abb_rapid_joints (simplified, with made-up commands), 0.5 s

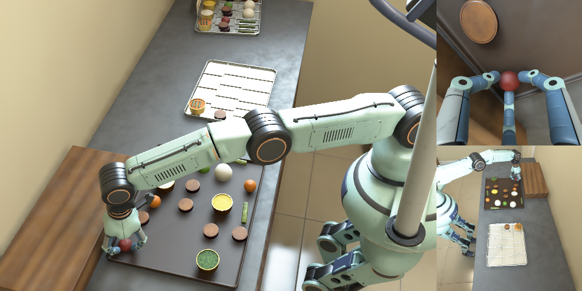R joints -40 74 26 -6 70 -90, 551 470 25, 8 4 -100, -66 75 -2, 33, tips 0 -25 146, 21 13 146, -21 12 146. Torso joints 291. Base. Camera 55 933 1067, 29 -62 -73, -91 -42 -1
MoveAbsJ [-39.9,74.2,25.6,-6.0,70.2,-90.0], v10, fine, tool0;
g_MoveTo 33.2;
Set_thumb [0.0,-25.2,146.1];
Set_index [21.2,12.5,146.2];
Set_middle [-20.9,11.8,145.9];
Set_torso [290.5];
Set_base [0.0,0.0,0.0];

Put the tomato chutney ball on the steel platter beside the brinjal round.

MoveAbsJ [-38.5,62.0,40.1,-5.8,67.7,-91.2], v150, fine, tool0;
g_MoveTo 18.2;
Set_thumb [0.0,-22.0,145.5];
Set_index [17.0,10.0,144.5];
Set_middle [-17.9,9.9,144.8];
Set_base [-0.1,0.0,0.0];
